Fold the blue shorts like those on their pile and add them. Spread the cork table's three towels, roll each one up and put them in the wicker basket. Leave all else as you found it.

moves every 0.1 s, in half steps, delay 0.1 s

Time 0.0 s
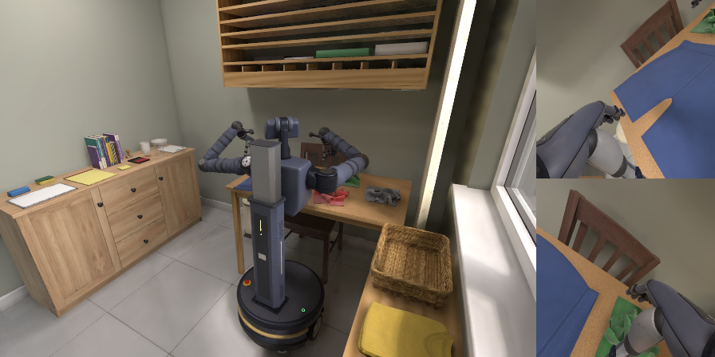C523 R599653690500600500555500583096t515488623i521606624m504606625r487607622l472604602e627633606 L468640695500600500445500417096t515512623i521394624m504394625r487393622l472396602e401644648

hold
R500498500 L500498500
R500492500e500492500 L500490500e500492500
R500482500e500482500 L500482500e500482500
R500474498e500472500 L500474498e500472498
R500466498e500466500 L500466498e500466500
R500458500e500460500 L500458500e500460502
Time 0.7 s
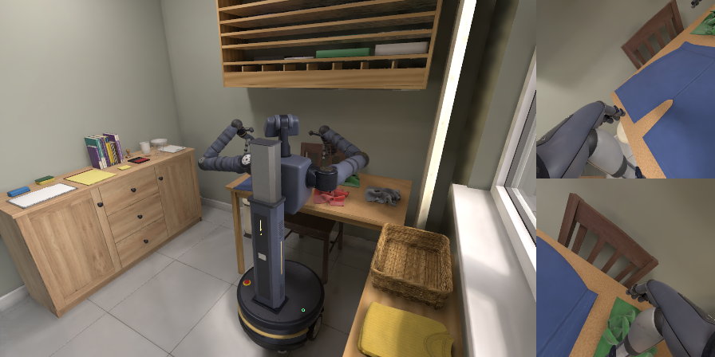C523 R599649690500600500555500583096t515488623i521606624m504606625r487607622l472604602e627629606 L468637695500600500445500417096t515512623i521394624m504394625r487393622l472396602e401641648

R500452500e498458502 L500452500e502458508
R500458500e498462502 L500458500e502462506
R500468500e500470500 L500468500e500470500
R502468500e500468500 L500470500e500468498
R502464500e500464500 L502464500e500464500
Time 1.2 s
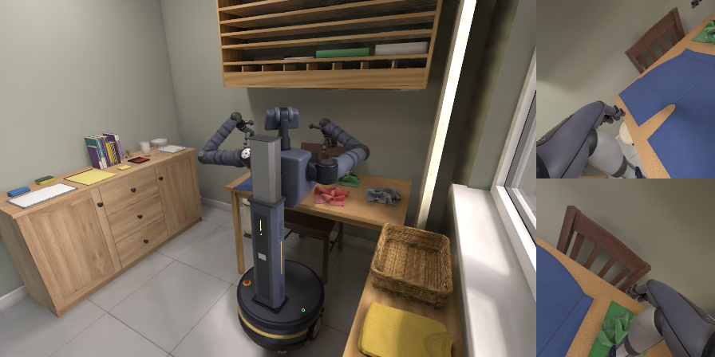C523 R599638690500600500555500583096t515488623i521606624m504606625r487607622l472604602e627619606 L468626695500600500445500417096t515512623i521394624m504394625r487393622l472396602e401631649

R500462498e500464500 L500462498e500464500
R500464498e500464500 L500464498e500464498
R500458500e500458500 L500458500e500460500
R500454500e500454500 L500454500e500456500
R500456500e500454500 L500456500e500454500
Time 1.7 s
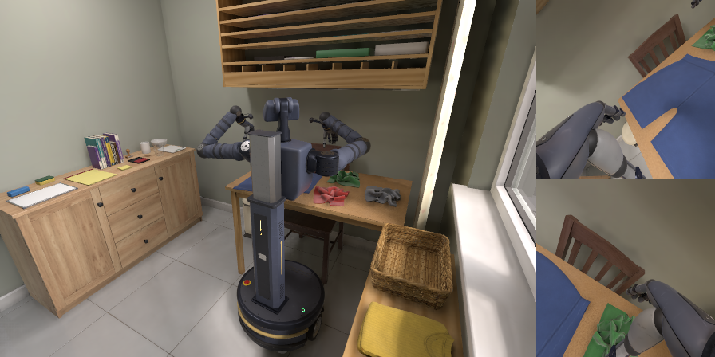C523 R599628690500600500555500583096t515488623i521606624m504606625r487607622l472604602e627608606 L468615695500600500445500417096t515512623i521394624m504394625r487393622l472396602e401620649

R500462500e500462500 L500462500e500460498
R500460500e500462500 L500462500e500460500
R500464500e500464500 L500464500e500464500
R500464500e500464500 L500464500e500464500
R500464500e500462500 L500462500e500462500
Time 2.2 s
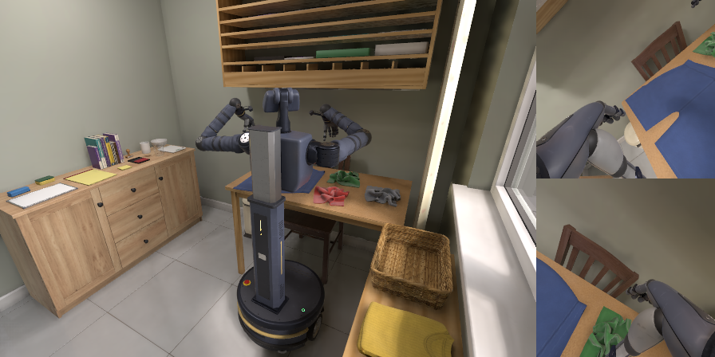C523 R599617690500600500555500583096t515488623i521606624m504606625r487607622l472604602e627597606 L468605695500600500445500417096t515512623i521394624m504394625r487393622l472396602e401609648

R500466498e500466500 L500466500e500466500
R502468498e500470500 L500468498e500470500
R502466500e500468500 L502466500e500466500
R500462500e500462500 L502462500e500462500
R500462500e500460500 L500462500e500462500
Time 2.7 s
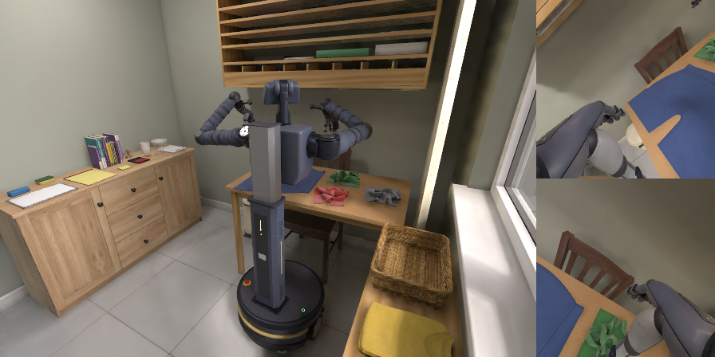C523 R599607690500600500555500583096t515488623i521606624m504606625r487607622l472604602e627588606 L468595695500600500445500417096t515512623i521394624m504394625r487393622l472396602e401600648

R500464500e500464500 L498464498e500466500
R500466500e500468500 L500466500e500468500
R500462500e500462500 L502462500e500462500
R500462500e500460500 L500462500e500460498
R500458498e500458500 L500458498e500458500
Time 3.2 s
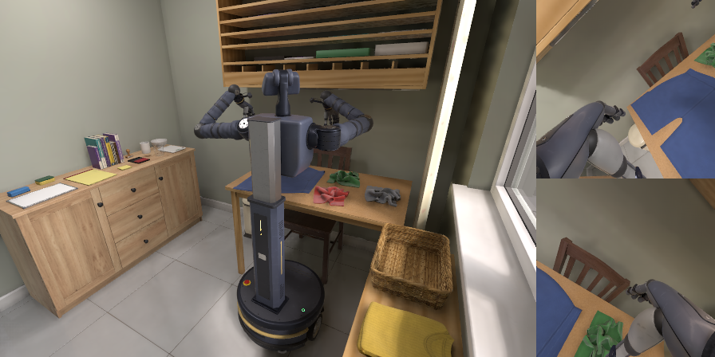C523 R599597690500600500555500583096t515488623i521606624m504606625r487607622l472604602e627578606 L468585695500600500445500417096t515512623i521394624m504394625r487393622l472396602e401590649

R500460498e500460500 L500458498e500460500
R500460500e500460500 L500460500e500460500
R500462500e500460500 L500462500e500460498
R500466500e502462498 L500468500e498462494
R500476500e502472498 L500476500e498470494
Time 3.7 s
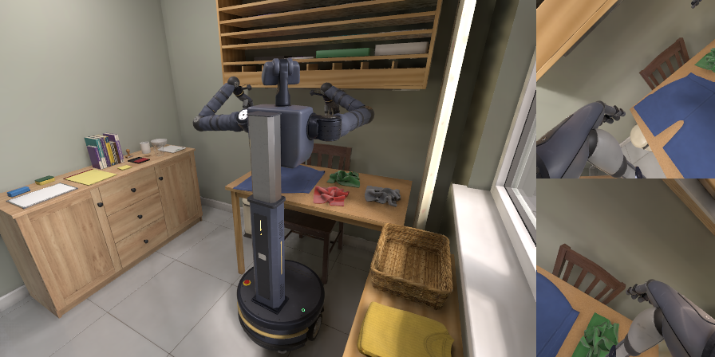C523 R599586690500600500555500583096t515488623i521606624m504606625r487607622l472604602e627567606 L468574695500600500445500417096t515512623i521394624m504394625r487393622l472396602e401579648

R500486498e502484500 L500486498e498484496
hold
hold
hold
L500496500
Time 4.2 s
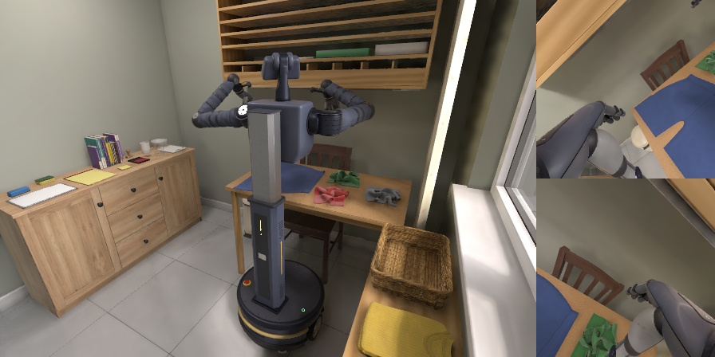C523 R599583690500600500555500583096t515488623i521606624m504606625r487607622l472604602e627563606 L468571695500600500445500417096t515512623i521394624m504394625r487393622l472396602e401575647

hold
R502500494 L496498500502498500500
R512508469494506500500 L472502497506486500500
R523518441488510503500 L446506495510474497500
R526520427488512505500 L434506493512470495500
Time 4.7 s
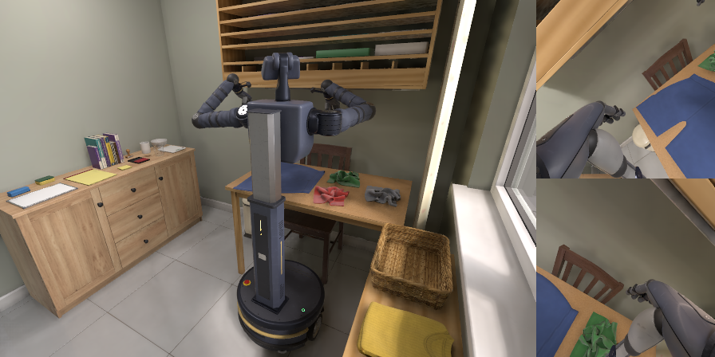C523 R600584687500600498557502582096t515488623i521606624m504606625r487607622l472604602e629563605 L466571695500600502448502414096t515512623i521394624m504394625r487393622l472396602e400576646

R526520425488512503500e534498458 L432506493514468497500
R526522427486512503500e537478448 L432508495514468497500
R528522426486512503500e535470446 L432508495512468497500
R528522428486512503500e533466442 L432508497512468499500
R528522428486512503500e529460440 L434508495512470499500
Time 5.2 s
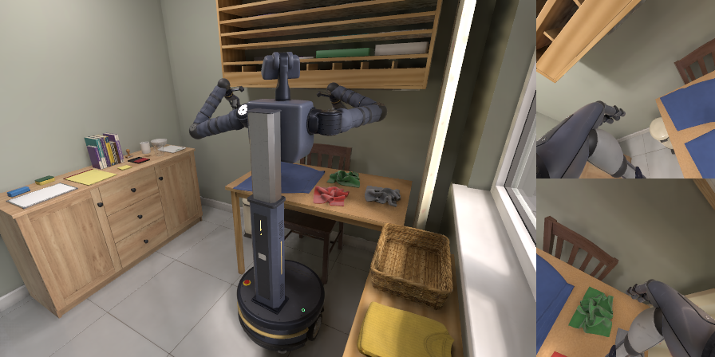C523 R607590667496599487565512575096t515488623i521606624m504606625r487607622l472604602e638562592 L447573694502599514476514404096t515512623i521394624m504394625r487393622l472396602e398589633

R528522426486514505500e525472443 L434508495512470497500
R526522427486514505500e523488445 L434506495514468497500
R526522427486512503500e519488447 L434508495514468499500
R528522426484512503500e519488443 L434508497514468499500
R528522426486512503500e517498443 L434508497512468497500
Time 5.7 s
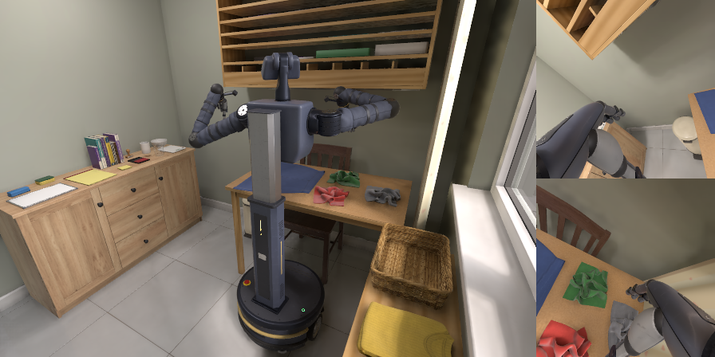C523 R614596646491597476573523564096t515488623i521606624m504606625r487607622l472604602e645555576 L429575694498596526505526404096t515512623i521394624m504394625r487393622l472396602e400599621

R528524428486512503500e513498445 L434510495512468497500
R526524429486512503500e511492443 L434510495514468497500
R526522427486512503500e509498443 L434508497514468497500
R528522426486512503500e509508441 L434508497512468497500
R528524426486512503500e507510440 L434508497512468497500
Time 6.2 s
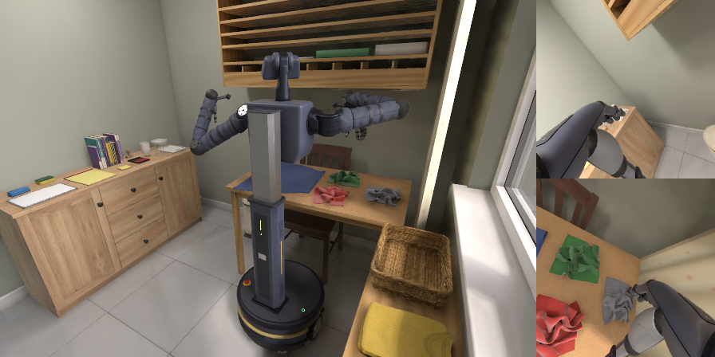C523 R621602626485593465579532552096t515488623i521606624m504606625r487607622l472604602e649554560 L410577693491593536534537414096t515512623i521394624m504394625r487393622l472396602e403607612

R528524428486512503500e505514440 L436508497514470499500
R528524428486512503500e503516438 L434510495514470499500
R528524426486512503500 L434508495514468497500
R525520431486512503500 L440506497512470497500
R516512457 L462506500506482500500
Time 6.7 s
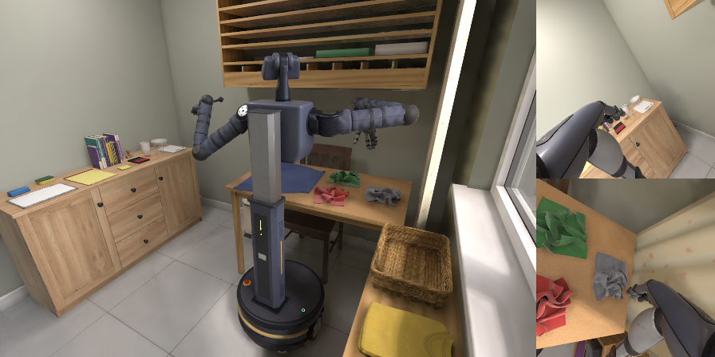C523 R629609606478587456584540537096t515488623i521606624m504606625r487607622l472604602e650558543 L391580693482588543558545433096t515512623i521394624m504394625r487393622l472396602e406612607

L488502501502494500500
L500500502500498500500
hold
L500500500
R500500498498500502500
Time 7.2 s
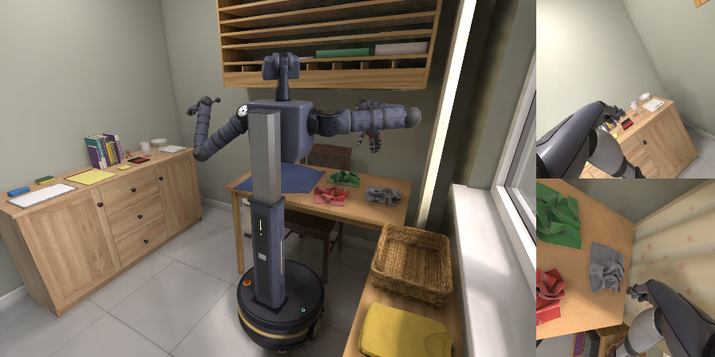C523 R631610600476585454584542533096t515488623i521606624m504606625r487607622l472604602e650559538 L387580693479587544564547439096t515512623i521394624m504394625r487393622l472396602e407613607

R500502496488502505500
R500502496478502509500e502486530
R500502496474502509500
R502502496474502509500e501480528
R500504492475504511500e499476528
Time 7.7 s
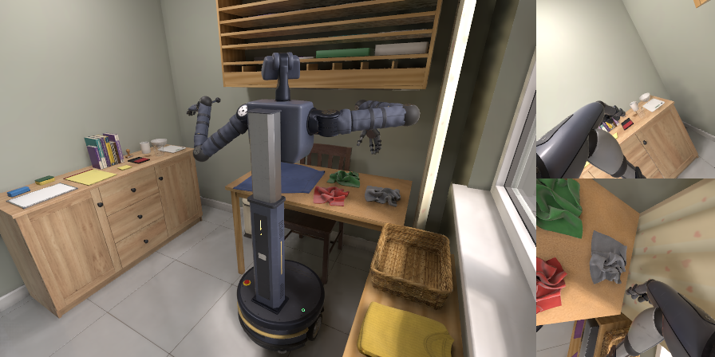C523 R631610599471577443582550526096t515488623i521606624m504606625r487607622l472604602e650558543 L386580693479587544564547439096t515512623i521394624m504394625r487393622l472396602e407613607

R500502492475504511500e498474532
R502502492474502509500e498478532
R502502492474502509500e496478534
R500504492474502509500e496482532
R500504494476502509500e496484530
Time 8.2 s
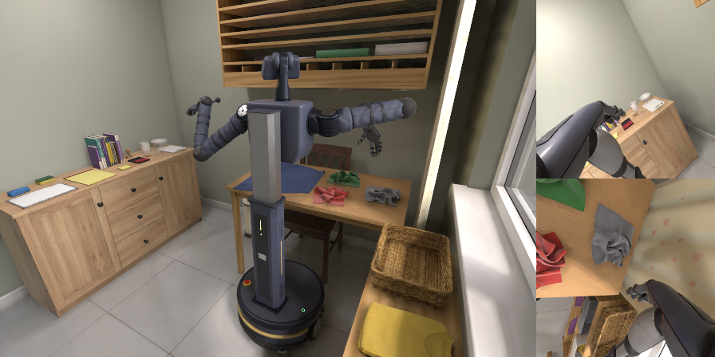C523 R630611596462558428577563510096t515488623i521606624m504606625r487607622l472604602e649551552 L386580693479587544564547439096t515512623i521394624m504394625r487393622l472396602e407613607

R500502496
R500500498496500502500
hold
hold
L490518470488496501500
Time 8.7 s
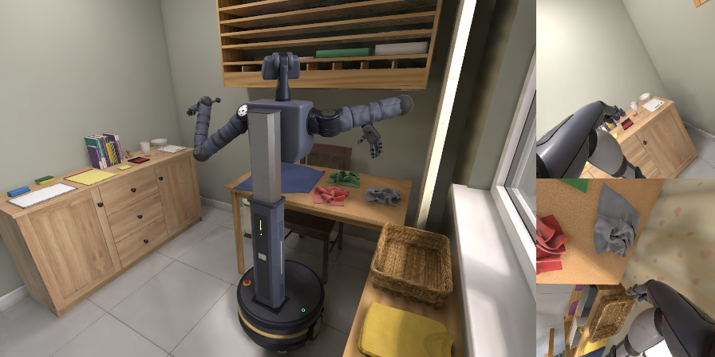C523 R630611595459548422574567502096t515488623i521606624m504606625r487607622l472604602e649549556 L386580693479587544564547439096t515512623i521394624m504394625r487393622l472396602e407613607

L479538443476490501500e502496458
L474544429472488499500e501494448
L474542429472488499500
L474542431470488500500
L477544433470488500500
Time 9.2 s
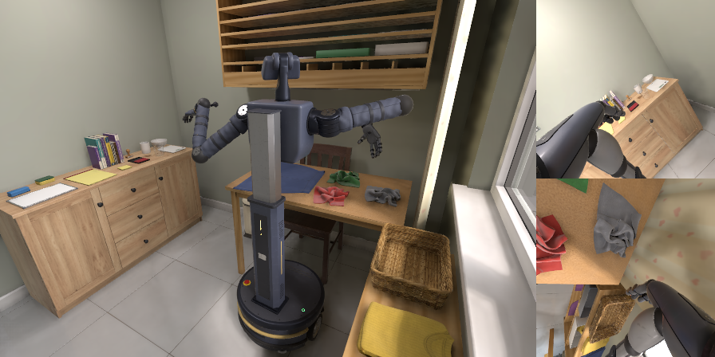C523 R630611595459548422574567502096t515488623i521606624m504606625r487607622l472604602e649550556 L381589678476594525569535437096t515512623i521394624m504394625r487393622l472396602e408613597

L475546433470488500500
L474546431470488502500
L474546429472488501500
L476544431472488499500
L475544433470488500500e512482451
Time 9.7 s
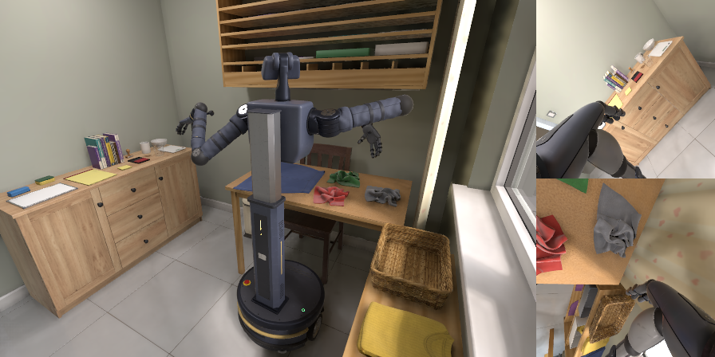C523 R630611595459548422574567502096t515488623i521606624m504606625r487607622l472604602e649550556 L375602658474597496576518438096t515512623i521394624m504394625r487393622l472396602e411611584

L475546433470488500500e514482451
L474548431470488502500e516486455
L477544435474488501500e518500467
L486526461484494501500e511504489
L495508488e504504500
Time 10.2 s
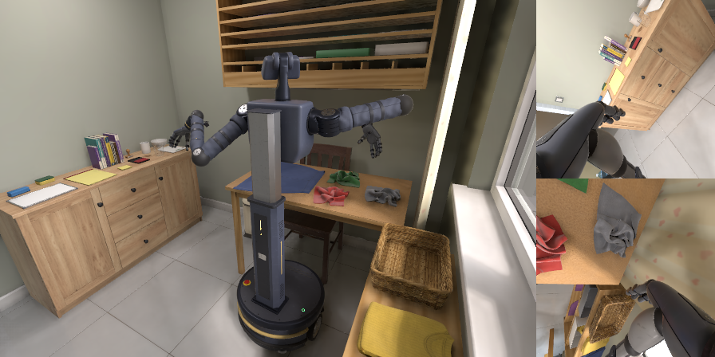C523 R630611595459548422574567502096t515488623i521606624m504606625r487607622l472604602e649550556 L368614639476591467583502444096t515512623i521394624m504394625r487393622l472396602e415608572

L500500500498500500500
hold
L502500506502502500500
L519506527506510498500
L541514550508518496500
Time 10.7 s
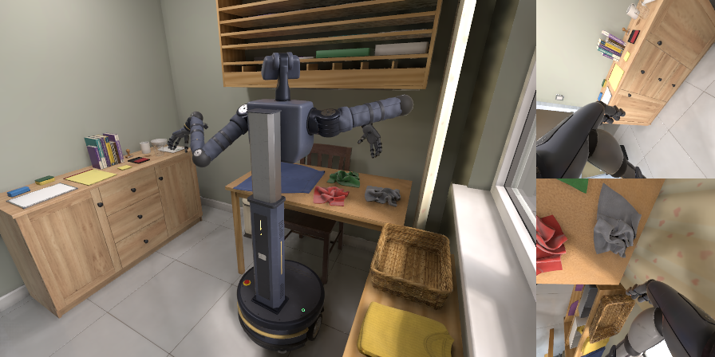C523 R630611595459548422574567502096t515488623i521606624m504606625r487607622l472604602e649550556 L367615637476591465583500444096t515512623i521394624m504394625r487393622l472396602e416609572

L551516561510522497500
L551516561510524497500
L549516560510524496500
L549516560510524496500
L549518562510524496500
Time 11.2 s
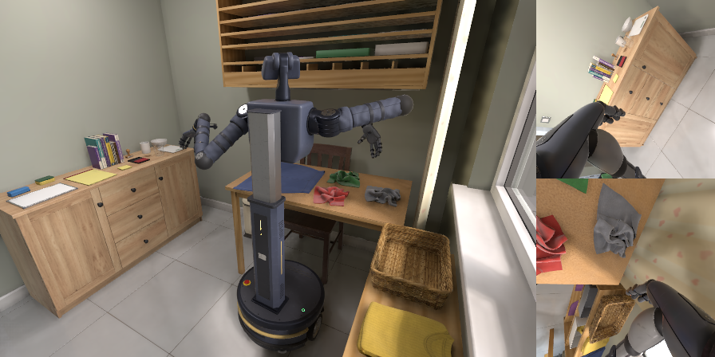C523 R630611595459548422574567502096t515488623i521606624m504606625r487607622l472604602e649550556 L380619653473594478570503429096t515512623i521394624m504394625r487393622l472396602e417614577

L549518562510524496500
L549516562512524495500
L547516560512524495500e503512520
L547516560510522496500e501510520
L549516560510522496500e503514524
